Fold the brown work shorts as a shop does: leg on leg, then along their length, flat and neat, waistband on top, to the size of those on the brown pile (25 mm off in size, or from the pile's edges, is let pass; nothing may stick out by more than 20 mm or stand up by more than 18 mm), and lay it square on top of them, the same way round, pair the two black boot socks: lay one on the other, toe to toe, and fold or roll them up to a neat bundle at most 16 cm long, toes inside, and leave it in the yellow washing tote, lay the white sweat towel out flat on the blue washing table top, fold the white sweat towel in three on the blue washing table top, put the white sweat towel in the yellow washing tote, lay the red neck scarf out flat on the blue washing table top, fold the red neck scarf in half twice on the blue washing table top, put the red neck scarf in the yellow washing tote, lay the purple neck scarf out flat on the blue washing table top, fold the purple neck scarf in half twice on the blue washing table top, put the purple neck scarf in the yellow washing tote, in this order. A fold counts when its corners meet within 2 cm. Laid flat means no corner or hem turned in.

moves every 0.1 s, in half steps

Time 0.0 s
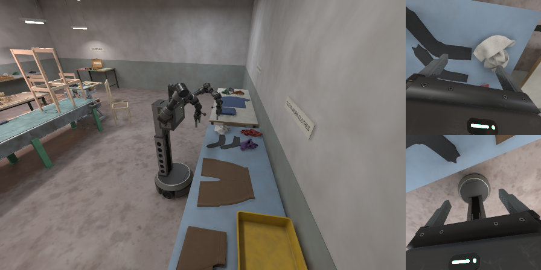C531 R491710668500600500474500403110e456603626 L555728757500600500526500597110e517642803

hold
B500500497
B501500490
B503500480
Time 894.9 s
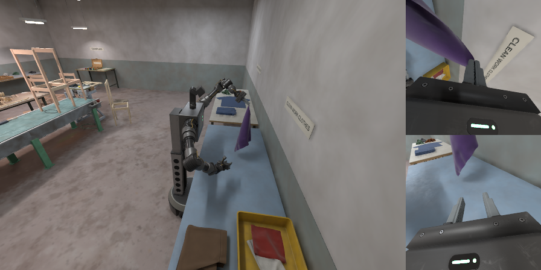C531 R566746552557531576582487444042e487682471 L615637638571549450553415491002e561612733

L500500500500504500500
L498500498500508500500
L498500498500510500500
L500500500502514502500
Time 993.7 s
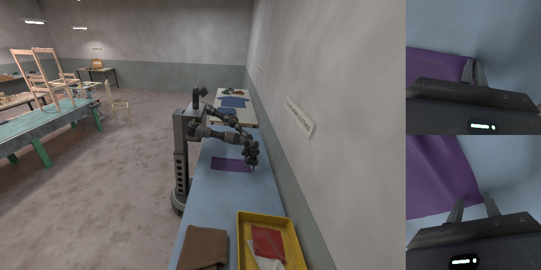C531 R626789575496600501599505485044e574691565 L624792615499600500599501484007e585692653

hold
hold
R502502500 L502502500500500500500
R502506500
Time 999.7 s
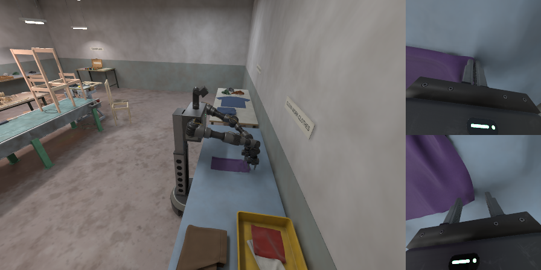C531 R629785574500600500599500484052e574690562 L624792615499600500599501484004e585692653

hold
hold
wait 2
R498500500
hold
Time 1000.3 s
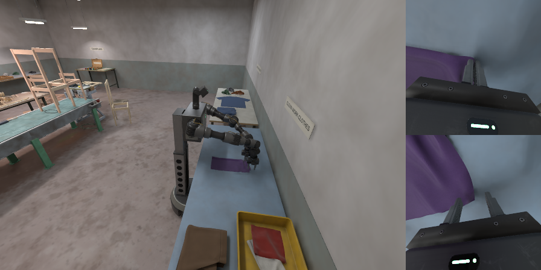C531 R629785574500600500599500484052e574690562 L624792615499600499599501484004e585692653

R498498500
hold
hold
hold
R498500500
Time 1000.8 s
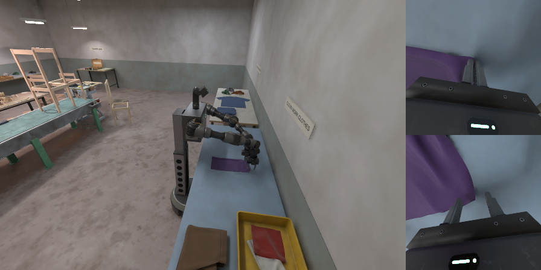C531 R628785574500600500599500484052e574689561 L624792615499600499599501484004e585692653

R494500501500500500505
R486502500500500502500
R481506497500500502508
R480514499500500502500
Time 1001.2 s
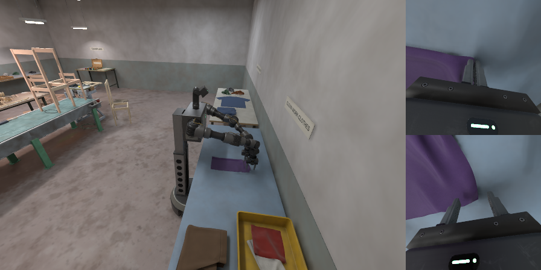C531 R626786574499600500599501484062e574689557 L624792615499600499599501484004e585692653

R482520501500500502500
R486522502
R492520501
R498516500
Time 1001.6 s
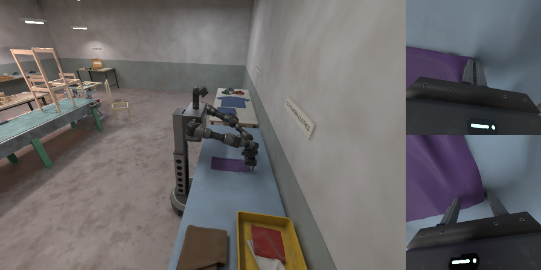C531 R623790575498600500599502484062e574692556 L624792615499600499599501484004e585692653

R500510500
hold
hold
hold
R500502498
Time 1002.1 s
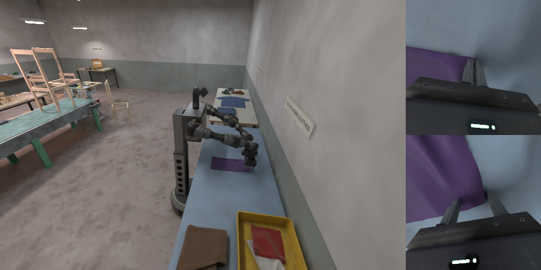C531 R623791575498600500599502484062e573693557 L624792615499600499599501484004e585692653

R500504500
R498506500
R498506500
R500508500
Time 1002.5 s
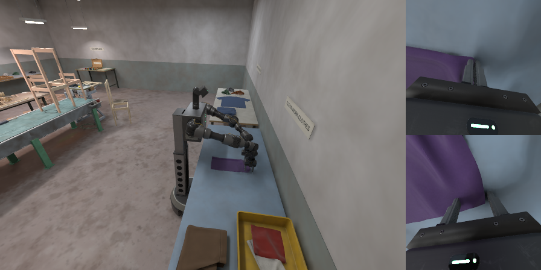C531 R623792574498600500599502484062e573693557 L624792615499600499599501484004e585692653

hold
R498508500
hold
hold
R500508500500500500500
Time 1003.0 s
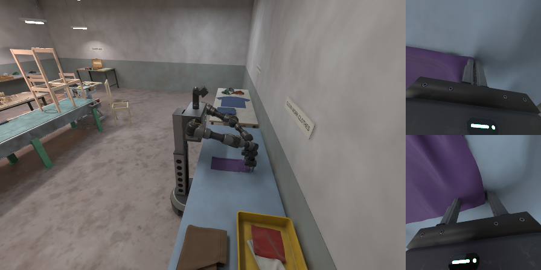C531 R623792574498600500599502484062e573693558 L624792615499600499599501484004e585692653

hold
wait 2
R498508500500500500494
R496508501
R492508501500500500488
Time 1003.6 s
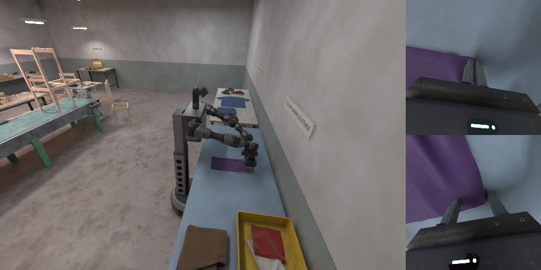C531 R623792574498600500599502484058e573694559 L624792615499600499599501484004e585692653

R490508504
R492508501502500500494
R492508501
R494508501500500500495
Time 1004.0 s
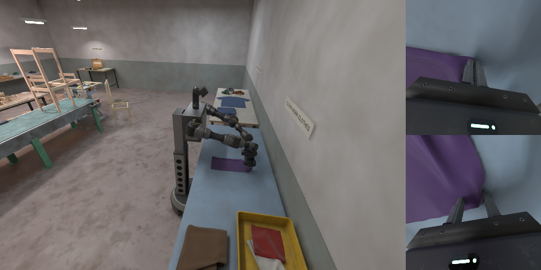C531 R622792575497600501599503484043e573693556 L624792615499600499599501484004e585692653

R492508501
R494508501
hold
hold
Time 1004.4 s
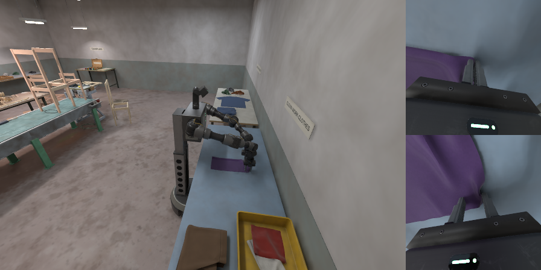C531 R621792575497600500599503484038e573693555 L624792615499600499599501484004e585692653

hold
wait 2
R496508501502500502500
hold
R494508501500500502497
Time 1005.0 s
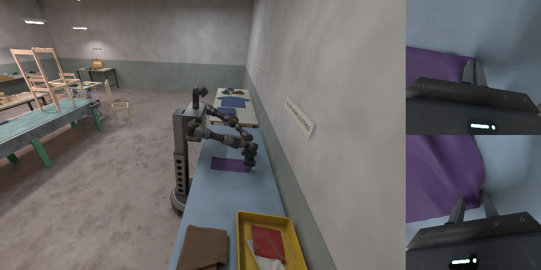C531 R621792575497600501599503484039e573693555 L624792615499600499599501484004e585692653

R492508501500500502500
R492508501500500502496
R492508501
R492508501500500502496
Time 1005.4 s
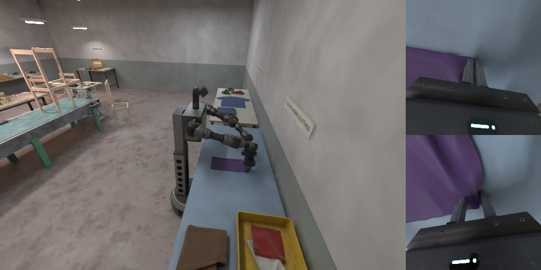C531 R620792575496600501599504484030e573693555 L624792615499600499599501484004e585692653

R492508501
R494508501500500502497
hold
hold
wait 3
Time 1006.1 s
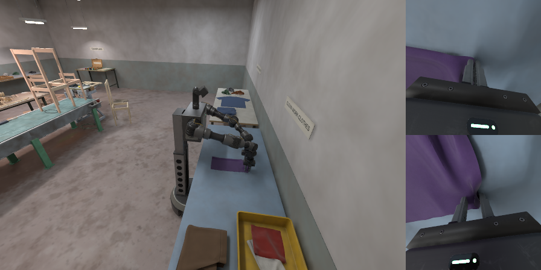C531 R620792575496600501599504484028e573693555 L624792615499600499599501484004e585692653

R494506501502500502497
R490508502
R490508502500500502497
R488506502501500504497
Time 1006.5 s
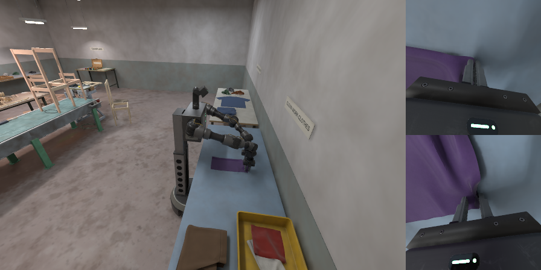C531 R619792575495600501599505484025e573693554 L624792615499600499599501484004e585692653

R488506502
R490506502501500504497
R488506500501500504500
R488506500501500506497
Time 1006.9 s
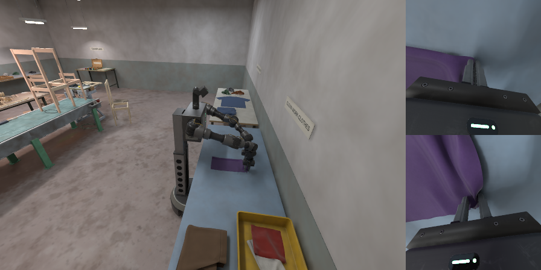C531 R618792576494600501599507484022e573693554 L624792615499600499599501484004e585692653

R488506500501500506500
R492506501501500504497
hold
R496508501500500502497
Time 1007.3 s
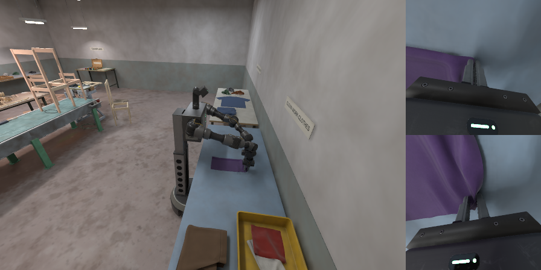C531 R617792576492600502598509484016e573693554 L624792615499600499599501484004e585692653

hold
R496506501500500502497
hold
R496506501500500502497
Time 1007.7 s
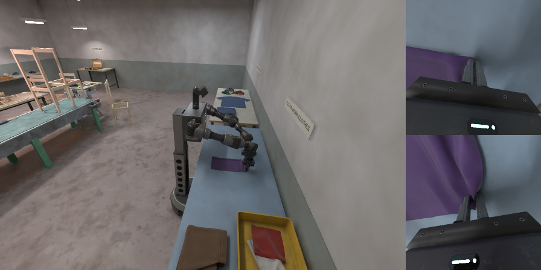C531 R617792576491600502598509484014e573693555 L624792615499600499599501484004e585692653

hold
R494506501500500502497
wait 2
R496504501 L500498500
R496502501 L500496500
R496498501 L500494500
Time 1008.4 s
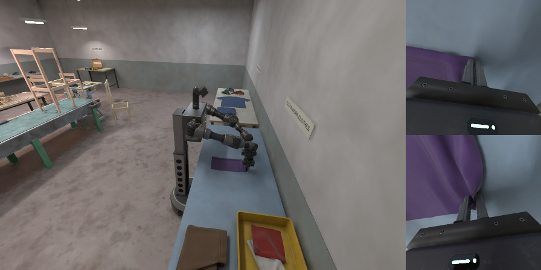C531 R617792576491600502598509484013e573693555 L624792615499600499599501484004e586691653

R496492501500500500497 L500490500502500498500
R498486500 L500484500
R498480500500500498500 L498480498
R496478501 L496476499
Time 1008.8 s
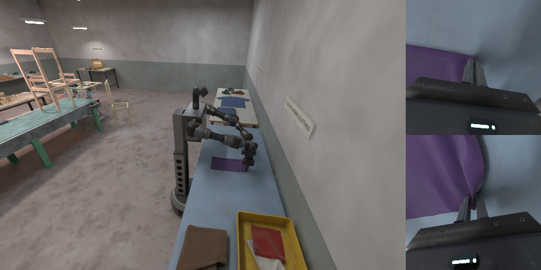C531 R616790576492600501598509484013e573691552 L624789615500600500599500484004e587689655

R494476501500500498500 L494476501
R492478501500500498500 L494478501
R492480501499500496500 L494482501
R492484501 L494486501
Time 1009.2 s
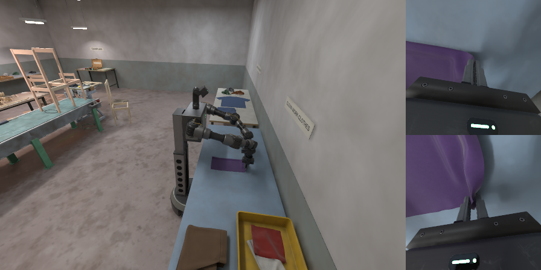C531 R615785576494600501599506484013e573688547 L622784615500600500599500484004e589685657

R494490501 L496490501
R496494501 L498492500
R496496501 L498496502
hold
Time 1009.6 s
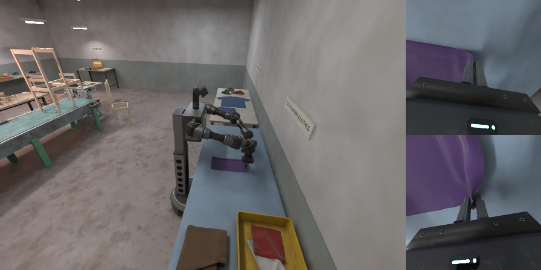C531 R614783576494600501599506484013e573687545 L622783615500600500599500484004e590683658

hold
hold
R498498500 L498496500
R496496501 L496494501
R494490501500500498500 L492490501
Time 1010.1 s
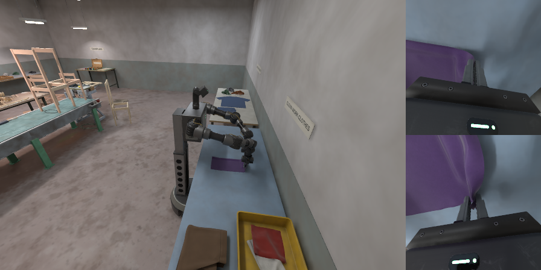C531 R613783576494600501599506484013e573687544 L622782615500600500599500484004e590683659

R490486502 L488486502
R486482500502500498500 L484480501
R482480501501500496500 L480478501
R478476501499500496500 L474472504
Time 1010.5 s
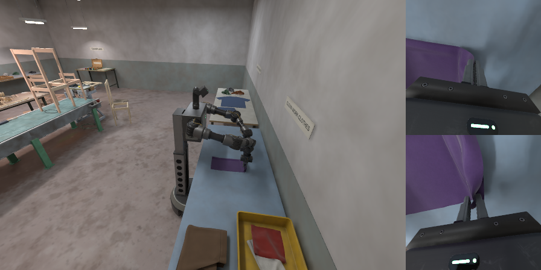C531 R611779576496600501599504484013e572685539 L618778616500600500599500484004e592680663

R474472502 L468468505
R470470505500500498500 L466468505
R470470505499500496500e498472476 L466468505
R468472503e499464480 L464468506500500502500
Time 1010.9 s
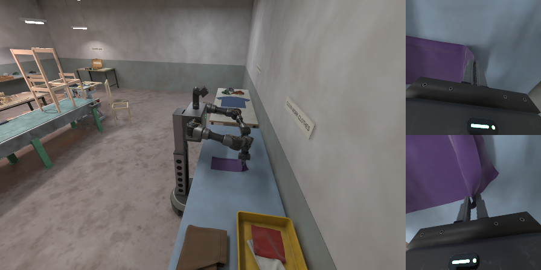C531 R605774577499600501599501484013e571681534 L612772617500600500599500484004e594675668

R466472501500500502500e497466482 L462468504501500504500
R464472504501500506500e496468485 L462470506501500506500
R462474504501500506500e501466492 L460472504501500506500
R462476504501500506500e501470492 L459474507501500506500
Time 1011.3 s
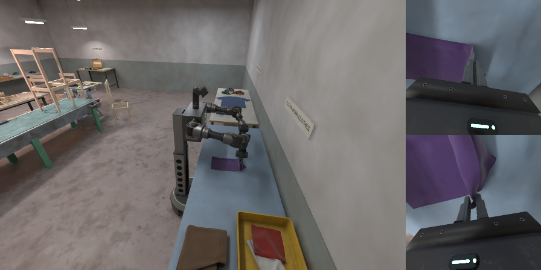C531 R598768578497600501599503484013e571674531 L604766618497600501599503484004e595671672

R462476504501500508500e499468492 L459474507501500508500e503470506
R458480505501500508500e499470494 L457478507501500508500e503462504
R456482505501500508500 L454480505501500508500
R456486505501500508500 L452486506502500510500
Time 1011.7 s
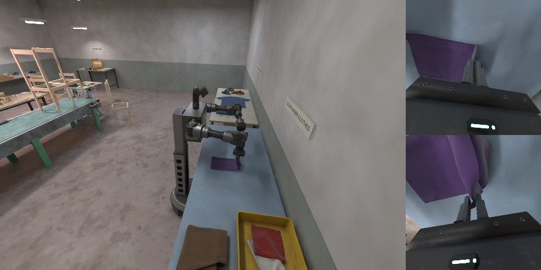C531 R589764579492600502598508484013e571668529 L595761619493600501598508484004e595665673

R458490505502500510500 L454488505502500510500
R462494504502500510500 L459492507501500508500
R466496505501500508500 L464494506501500506500
R472496504501500506500 L472496504501500506500
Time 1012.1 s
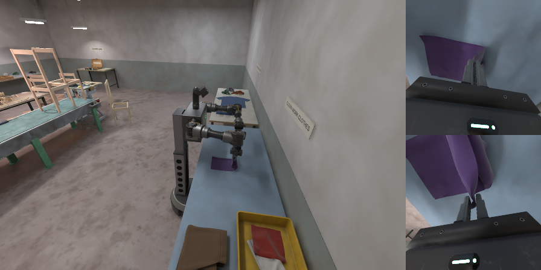C531 R582762580486599503598514484013e570668527 L586759620487599502598513484004e596665674

R478496503 L478498503
R486498502500500502500 L484500503501500504500
R492500501500500502500 L490500500
R496500499
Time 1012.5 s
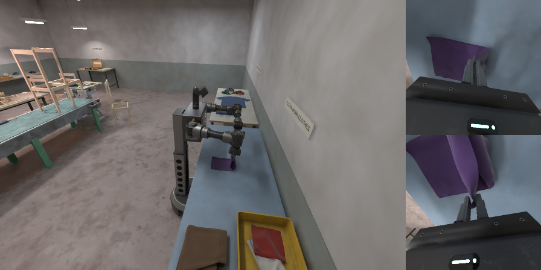C531 R578762580484599503597516484013e570668526 L583759621485599503597516484004e596666675

L498500500
hold
hold
hold
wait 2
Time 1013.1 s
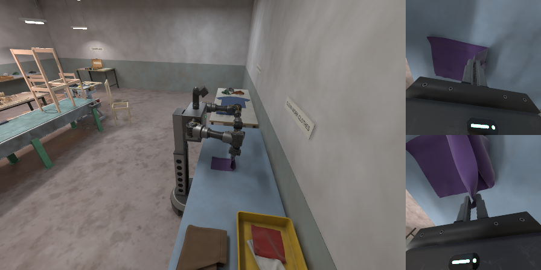C531 R578762580484599503597516484013e569668526 L583759621484599503597516484004e596666675

hold
R498500500 L498500500
R494502503500500498500 L494500501500500498500
R488502502499500496500 L488502502499500496500
R484504503499500494500 L482504503499500494500
